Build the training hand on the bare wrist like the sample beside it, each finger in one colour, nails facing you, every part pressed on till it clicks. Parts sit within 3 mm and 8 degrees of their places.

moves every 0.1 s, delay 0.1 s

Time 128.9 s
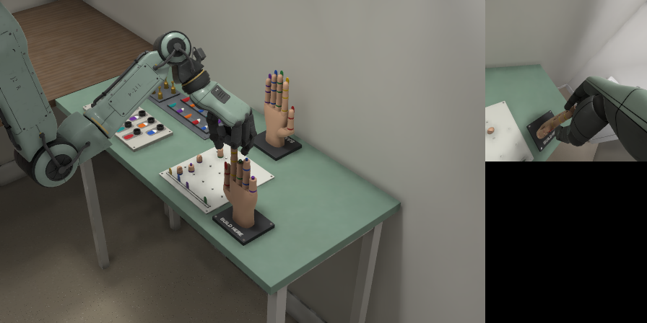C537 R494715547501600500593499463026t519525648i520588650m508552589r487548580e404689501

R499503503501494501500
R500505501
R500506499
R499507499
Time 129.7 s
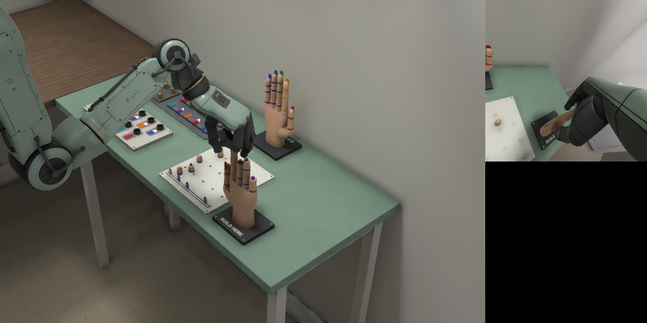C537 R494718548501600501595499469025t519525648i520588650m508552586r487548580e402689499

R497517499m500501505
R497517499m500500507
Rm500500509
R497516500
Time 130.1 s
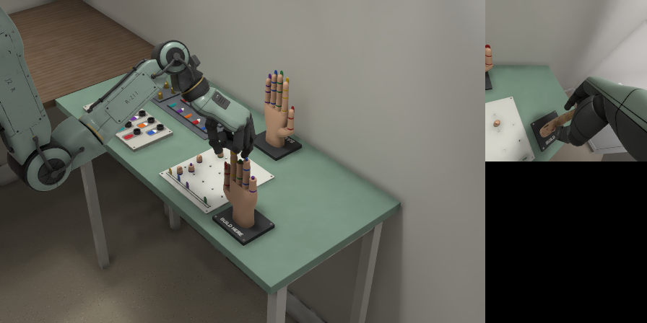C537 R494719548502600500595498470026t519525648i520588650m508553584r487548580e402689499

R497509500m499500510
R498501500m499500510
R499495500m499501509
R500489500
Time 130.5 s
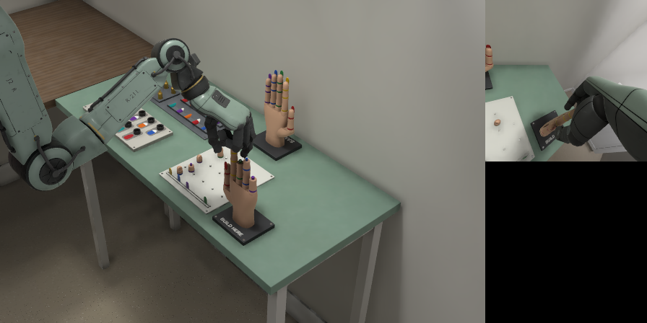C537 R494717548501600500595499470025t519525648i520588650m508552591r487548580e403690500

R501480500m500501503
R500476500m500499499
R500478500m500499498
R500484500m500499497
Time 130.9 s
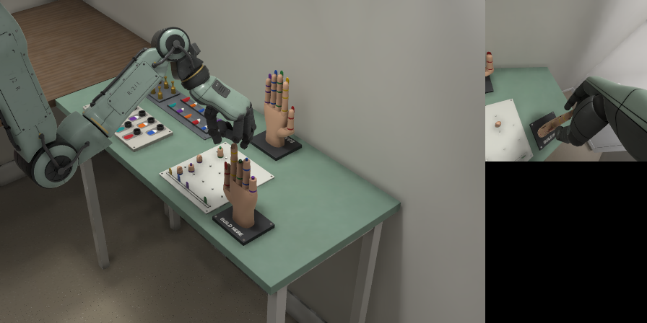C537 R494710548500600501595500469026t519525648i520588650m508553595r487548580e405689502

R500491500m500499497
Rm500500498
Rm500500498
hold
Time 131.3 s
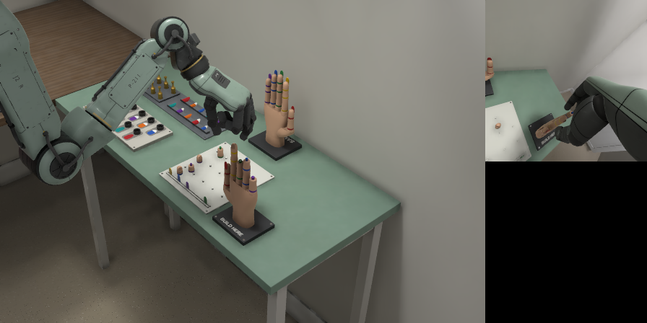C537 R494706548500600501595500469025t519525648i520588650m508552591r487548580e407689503

Rm500501499
Rm500501499
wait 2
R499506507500499500500t500503500i500497500
R498514516500497500500t500505500i500495500
R497522526499494500500i500495500
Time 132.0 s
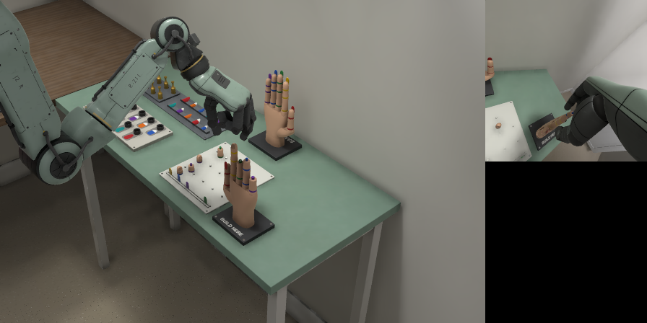C537 R494708550500600501596500470024t519527648i520586650m508553590r487548580e406689503

R495527533500493500500t500504500i500495500
R494530537501492500500t500503500i500495500
R494532538501492500500t500499500i500498500
R494532538500492500500t501504499i501495499m500500498r500500499
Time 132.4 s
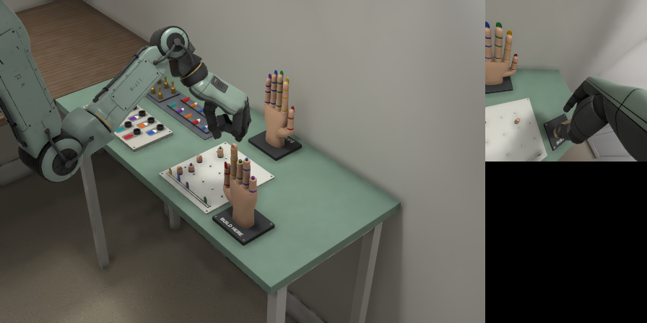C537 R492720565500600500598500481016t519531648i520580650m508553590r487548580e406688506

R495532538500492500500t500501500i500499500m501500500r500500501
R495532539501491499500t501500500i500499500m500500501r500500501
R494532539501491499500t500503500i500496499m500500499r500500499
R494532538501492500500t500500501i500501500m499500500r500500499
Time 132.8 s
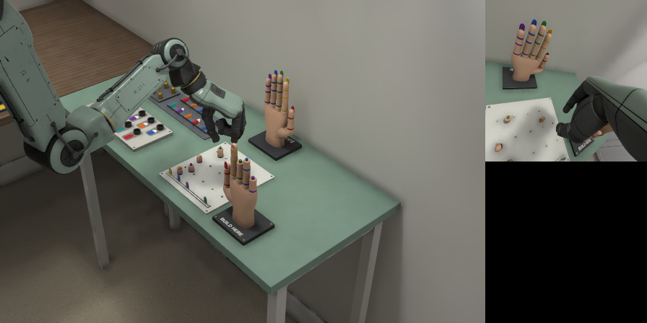C537 R489734582500600499600500494014t520532648i521579650m508552590r487548580e408687512

R495532538501492500500t500501500i500499500
R495531537501492500500i500503500m500500501r500500501
R494528534501493500500i500501500
R496522527502494500500
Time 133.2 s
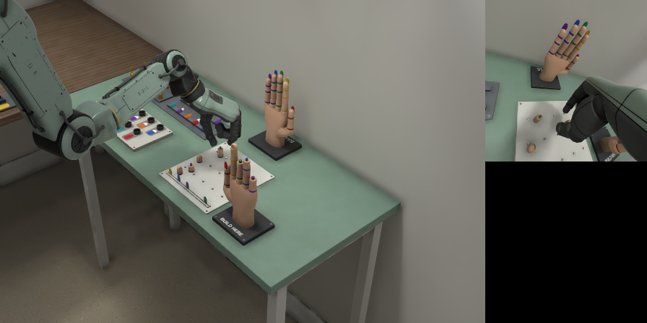C537 R487748598500600499600500505012t520534648i521578650m508552589r487548579e412684521

R497515519502495500500
R499507509
R500502502
hold
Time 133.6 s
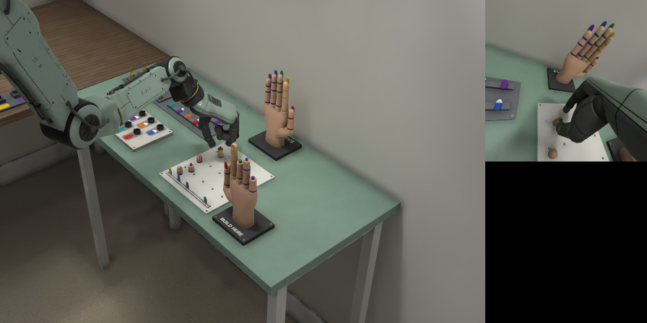C537 R486753605500600500599500511013t520534648i521579650m508552589r487548580e413683524

hold
hold
R500506500
R500513500
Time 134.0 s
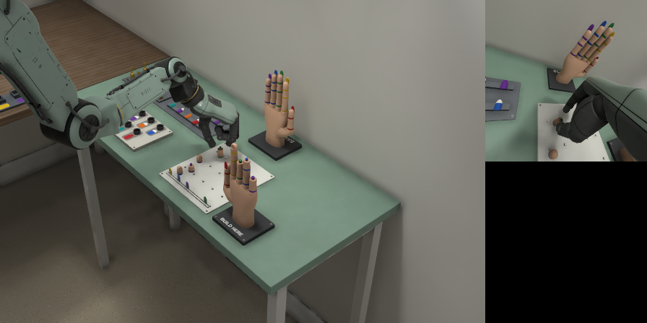C537 R486754605500600501599500511013t520534648i521579650m508552589r487548580e413683524

R500515499
R500513499
R500507499
R500502500
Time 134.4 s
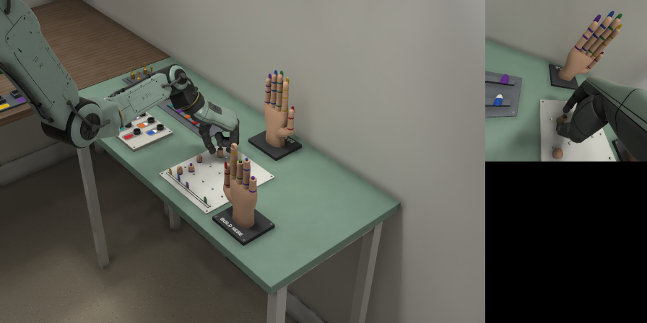C537 R486760605500600500599500511013t520534648i521579650m508552589r487548580e413683525

hold
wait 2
Rt500504500i500497500
hold
Ri500496500
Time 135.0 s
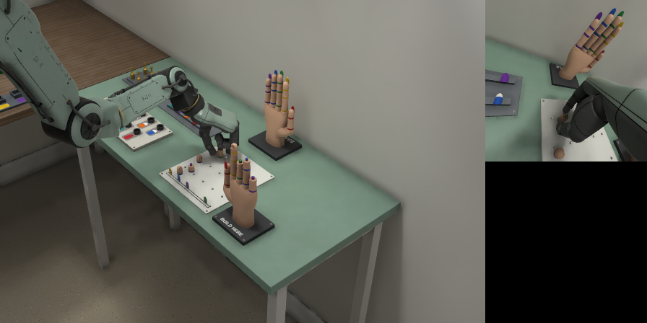C537 R486760605500600501599500511010t520535648i521578650m508552589r487548580e413683525

Rt499503500i500496500
Rt499503500i500496500
Ri500496500
Rt500503500i500496500
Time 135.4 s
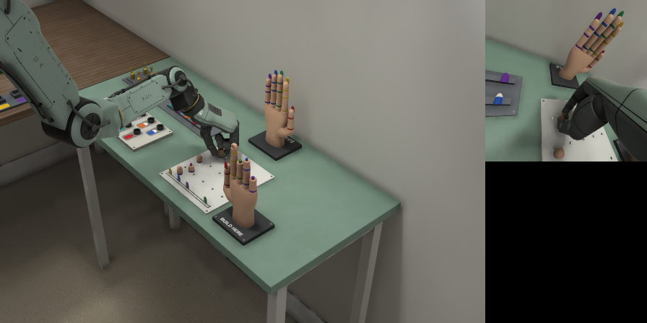C537 R486760605500600501599500511004t519539648i521573650m508552589r487548580e413683525

Rt500501500i500498500
Rt501507498i501493498m500500498r500500498
Rt502513496i502488496m500500496r500500496
Rt502514495i502487495
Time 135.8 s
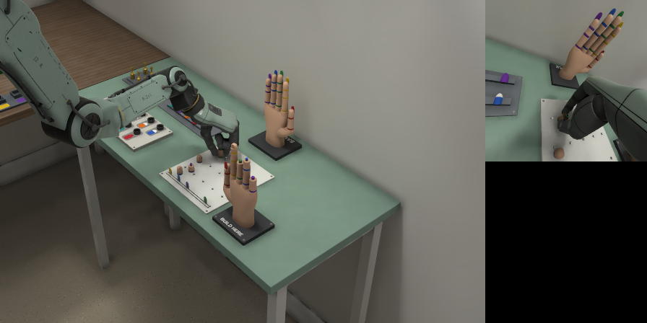C537 R486760605500600501599500511002t519541648i521571650m508553587r487549578e413683525

Rt502515496i503486495m500500496r500500496
R500496500i502486495m500500496r500500497
R500491498m500500496r500500497
R502484490500498500500m500500496r500501497
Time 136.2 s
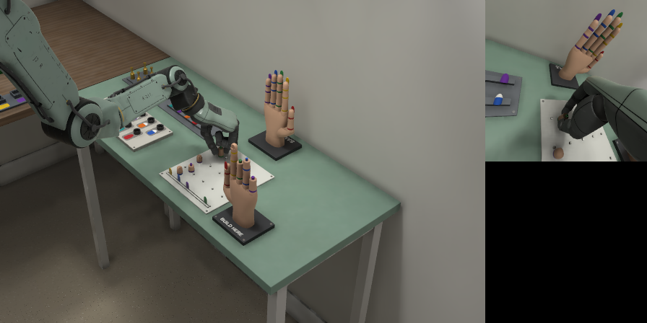C537 R486758605500600501599500511001t519541648i521571650m508553582r487549573e413683524

R504477480500496500500
R506469472500494500500m500500496r500501497
R507464467499493500500
R508462464499493499500m500501497r500501497
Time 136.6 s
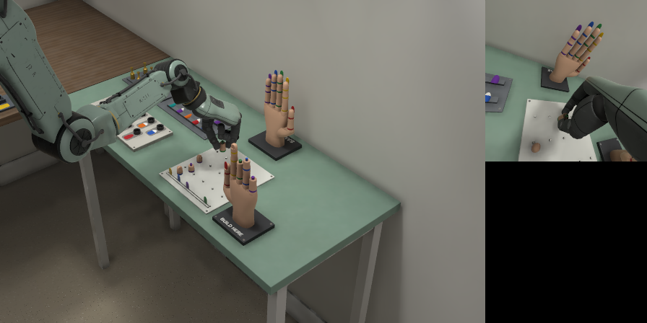C537 R488745593500600500598500519001t519541648i521571650m508553578r487550570e409687513

R508461463500493499500
R508460463500492500500
R508460463499492500500m500500499r500501499
R508460463499492500500
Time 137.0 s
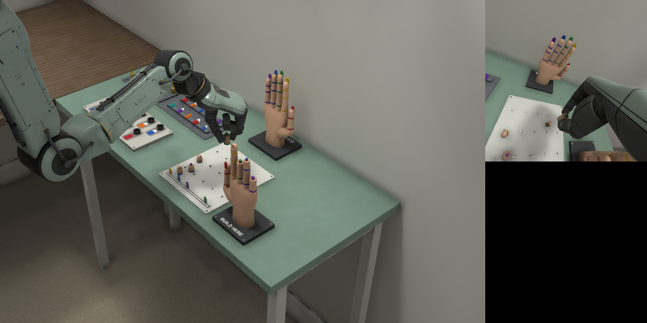C537 R492727577501600501595498530002t519541648i521571650m508554576r487551568e405689503

R508460463500492500500
R508460463500493500500
R508460463499493500500
R509462462499493500500
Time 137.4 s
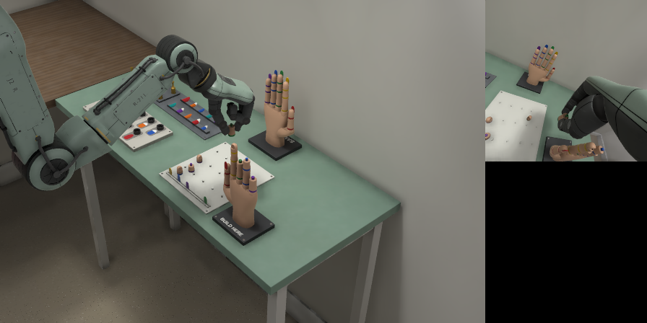C537 R495710561502600501591498541002t519541648i521571650m508554576r486551567e404689499

R509464461499493500500
R509477460499492500500
R509492462500491500500
R507512472500492500500
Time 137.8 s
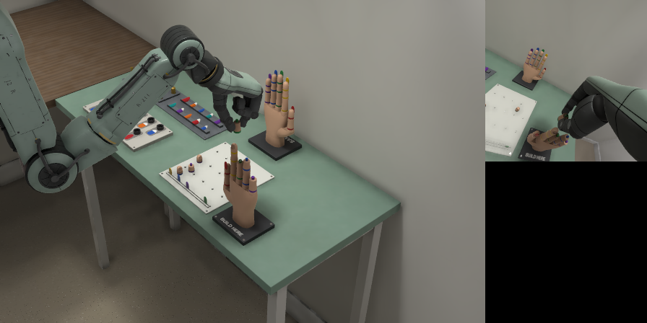C537 R499700544503600502585497552002t519541648i521571650m508554576r486552567e407689497

R504527485499494500500
R501530494499496500500
R500526499500497500500
R500516500500498500500
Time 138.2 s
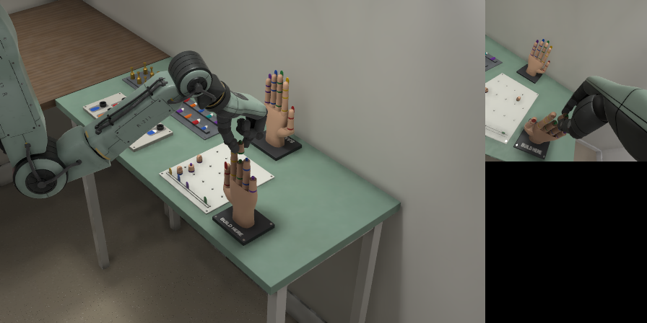C537 R500711540502600502581497558002t519541648i521571650m508554576r486551567e402690494

hold
hold
hold
hold
R500500500500500501500
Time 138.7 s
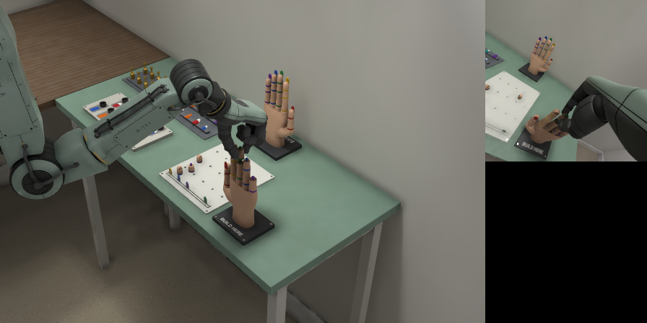C537 R500713540502600502581497559002t519541648i521571650m508554576r486552567e402690494

R501501500501500503500
R501502500
R500504500
R499505500
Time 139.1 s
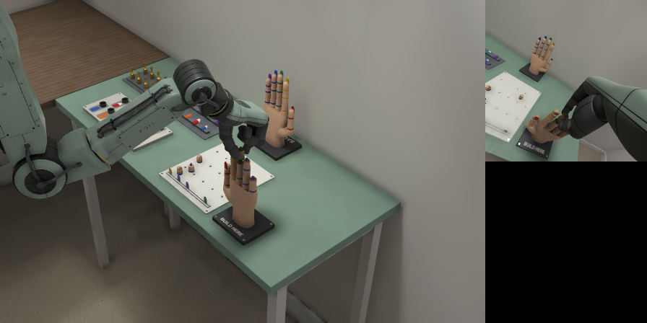C537 R500713540500600502581499559002t519541648i521571650m508554576r486551567e403690494

R499504500
R500503500
R501503500
hold
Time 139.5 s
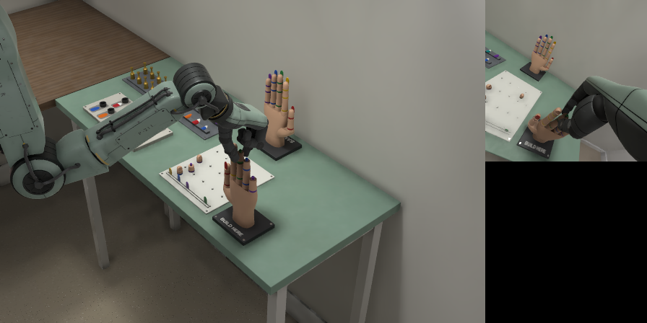C537 R500715540499600502581499559002t519541648i521571650m508554576r486552567e402690494

R500500500
hold
hold
R500502500t504521492i503480492
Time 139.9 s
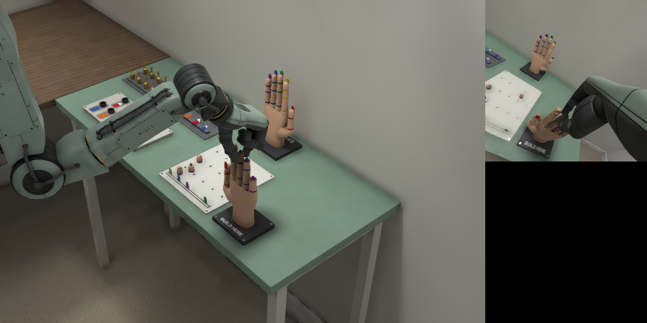C537 R500715540500600502581499559002t519541648i521571650m508554576r486551567e402690494

R500504500t504524491i504478491
R500507500i504477491
R500510500
R500514500
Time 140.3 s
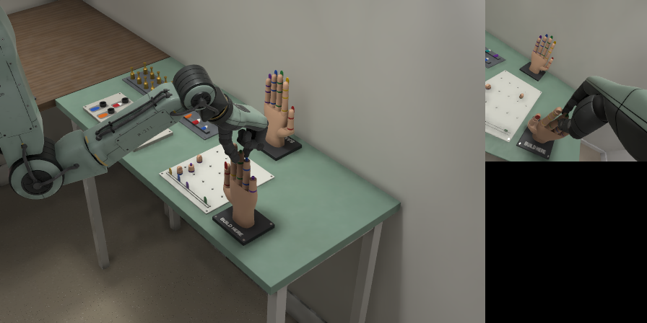C537 R500716540500600503581498559001t519542648i521570650m508554576r486552567e402690494

R500517500t503523492i504476491
R500517500499500501500
hold
hold
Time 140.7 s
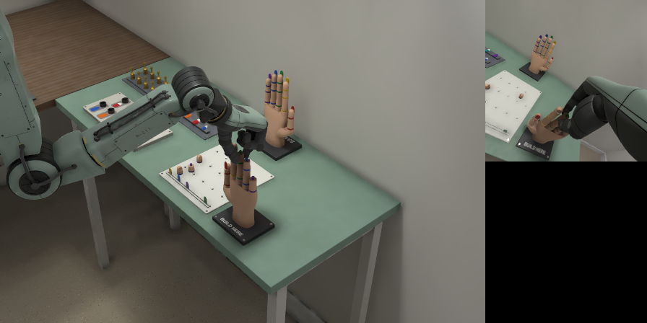C537 R500716540501600503581497559001t519541648i521570650m508554576r486552567e401690494

R500509500
R500503500
R500500500
R500498500
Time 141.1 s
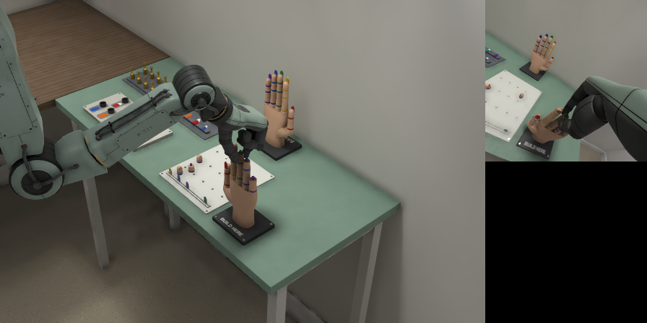C537 R500716540500600502581499559001t519541648i521570650m508554576r486551567e402690494

R500497500
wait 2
R500499500t502513496i502488496
Rt500501500i500501500
Rt500499500
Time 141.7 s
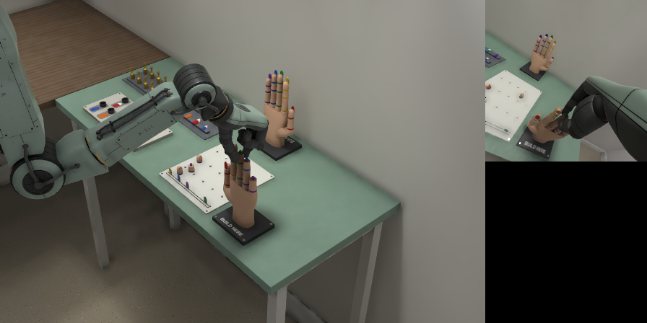C537 R500715540500600502581499559002t519540649i521570650m508554576r486552567e402690494

R500497500
R499488500i500500499
R497479502500499500500t500499500i500501500
R491478510500492500500t500495500i499505500m500500501r500500501
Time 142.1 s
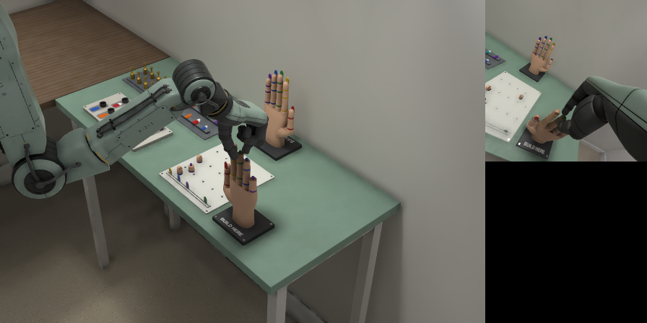C537 R499710541500600502581499559004t519539649i521572650m508554576r486551567e403690494

R485483518499485500500t501494500i499507500m500500502r500498506
R481497522499481501500m500499508r500497508
R479512525500479501500m500499506r500497508
R479523524500480500500m500497506r500499506
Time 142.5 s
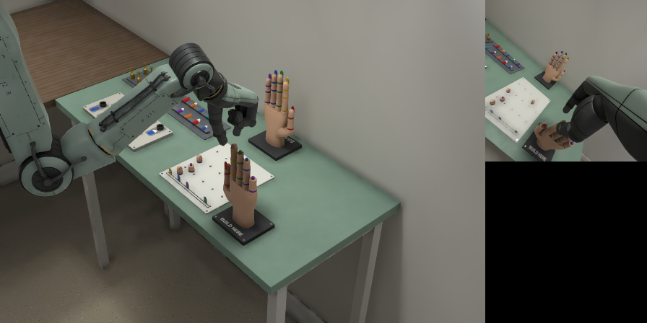C537 R491708550500600501562499579013t519533649i520579650m508553582r487548575e405690496

R480526522500481500500m500498505r500500504
R480527522501481501500
R481527522501481500500m500500503
R482528521500481500500m500501502
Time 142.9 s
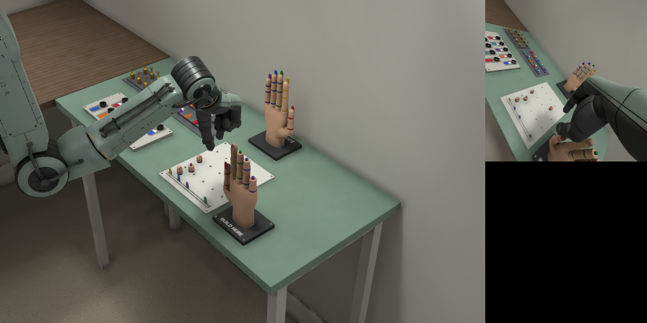C537 R483720560500600501537500593012t520533649i520579650m508550587r487548579e402690495

R481528521500480500500
R481527521501480500500m499501501
R481527520501480500500m499501501
R482527521500480500500m500501502
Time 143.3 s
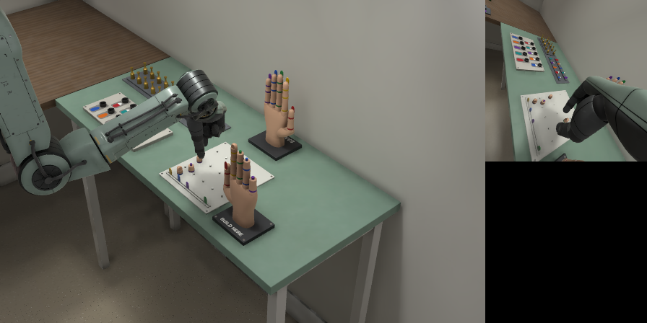C537 R474732569500600500506500600013t520533649i521579650m508551588r487548579e404690497

R483527521500480500500m500501501
R482527521501480500500
R481526521501481500500
R482526521500481500500
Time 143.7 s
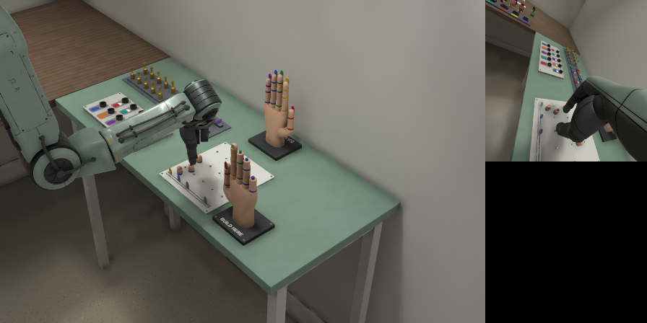C537 R466744578500600500476500597013t520533649i521579650m508552589r487548579e408689501

R482526520500481500500
R485522517501484500500
R489517513501487500500
R493509507
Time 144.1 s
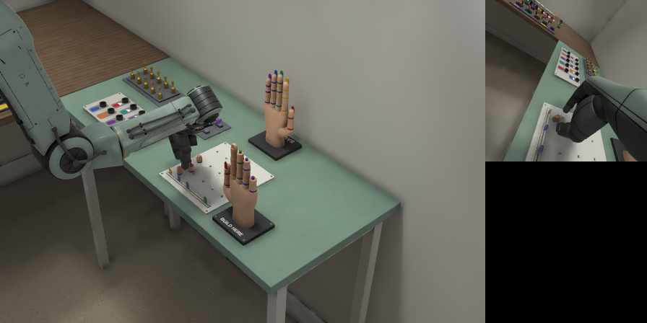C537 R460753585500600500455500589013t520533649i521579650m508552589r487548579e412688506

R498502502500498500500
hold
hold
hold
R500506499
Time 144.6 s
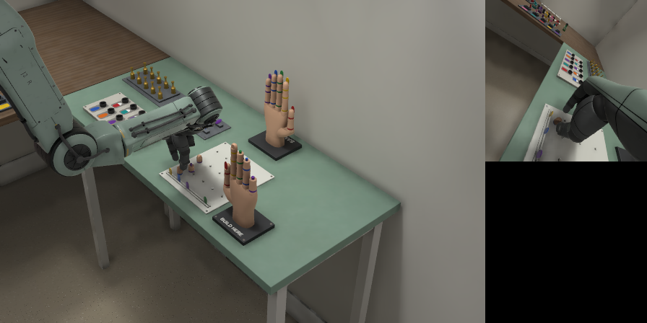C537 R459755586500600500451500587013t520533649i521579650m508552589r487548579e413687508

R500513499500501500500
R500515499
R500513499
R500507499
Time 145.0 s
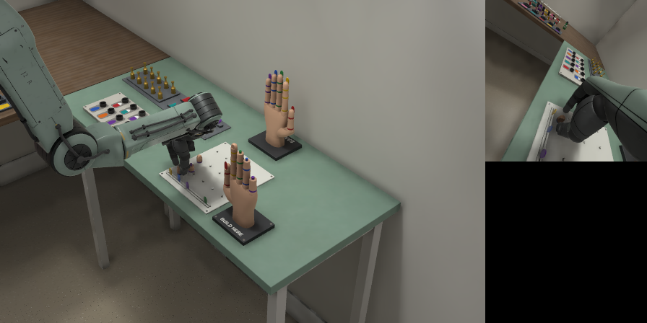C537 R459760586500600500452500588013t520533649i521579650m508552589r487548579e414687508

R500502499
hold
hold
Rt500502500
Rt500505500i500496500
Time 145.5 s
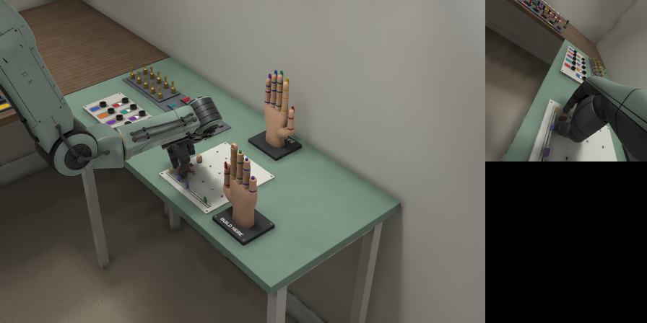C537 R459761586500600500452500588013t520533649i521579650m508552589r487548579e413687508

hold
Rt500504500
Rt500504500i501496500
Rt500504500
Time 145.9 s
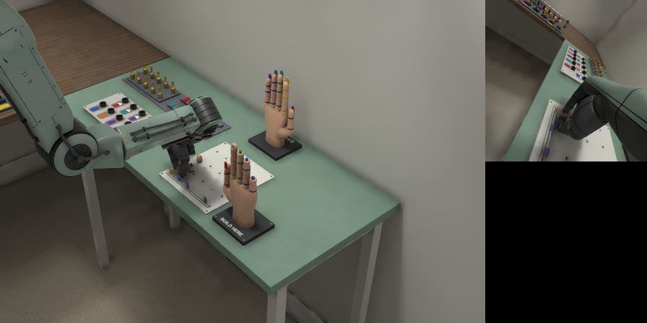C537 R459761586500600500452500588005t520539649i521575650m508552589r487548579e413687508

Rt500504500i501496500
Rt499500500i499500500
Rt500503499i500496499m500500499
Rt501507498i501493498m500500496r500500497
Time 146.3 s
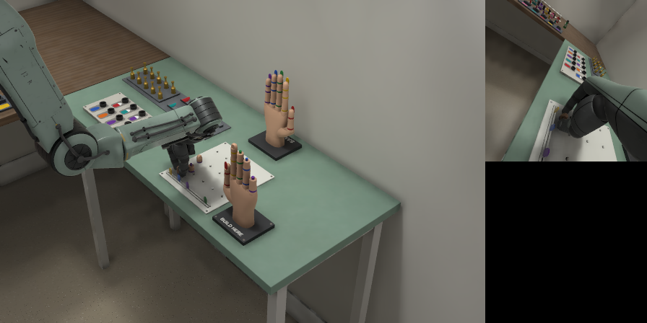C537 R459761586500600500452500588003t519540649i521573650m508552589r487548579e413687508

Rt501508497i501492497r500500496
R500496500t501509498i501492498m500500496
R501491499500501500500m500500496r500500497
R506484494500506500500t501508498m500500496r500500497
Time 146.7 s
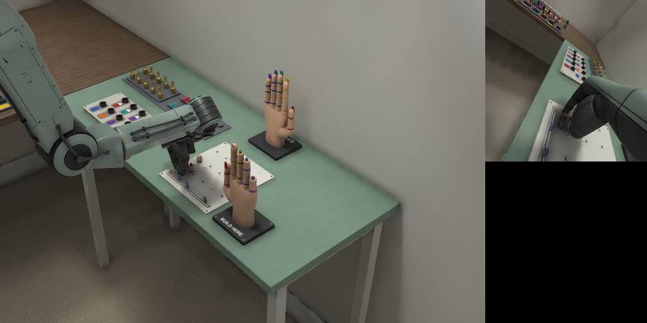C537 R459759586500600500452500588001t519542648i521572650m508553584r487548575e413687507

R511478487501511501500m500500496r500500497
R517470481501515501500m500500496r500501497
R520463476501519500500m500500496r500501497
R521460475501520500500
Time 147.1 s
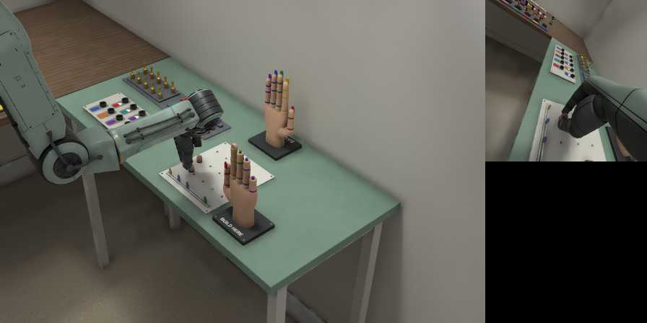C537 R465748579500600501469499595001t519542648i521572650m508553579r487549571e410688503

R521461475500520501500m500501497r500501497
R522461476500521500500
R522460476500521500500
R522460475500520500500r500502499
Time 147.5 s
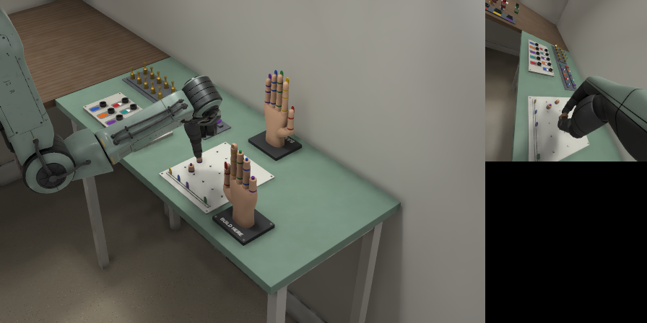C537 R475729567500600503504497600001t519542648i521572650m508554576r487550568e404690497

R522460475500520500500
R522460475501521500500
R522461475500521500500
R523462474500520500500
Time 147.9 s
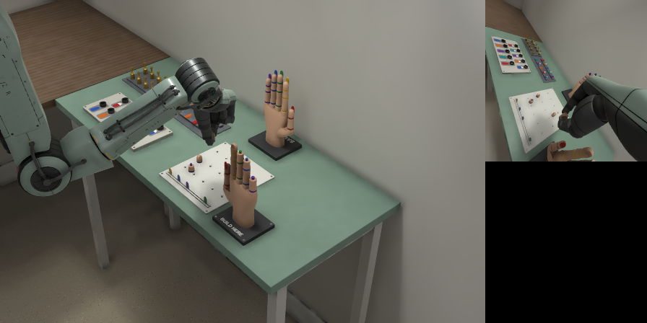C537 R484713557501600505531495595001t519542648i521572650m508554576r486552567e404690496

R525465472500520499500
R529475468500522499500
R531487466500523500500
R527503470500522499500
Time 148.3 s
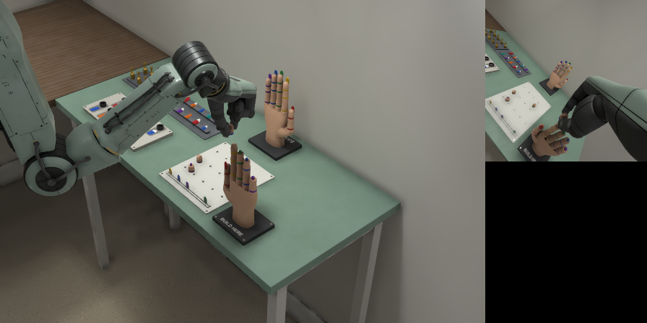C537 R495700544503600505560494580001t519542648i521572650m508554576r486552567e408689495

R520516477500520499500
R511523487500516499500
R505522495500511499500
R501514499
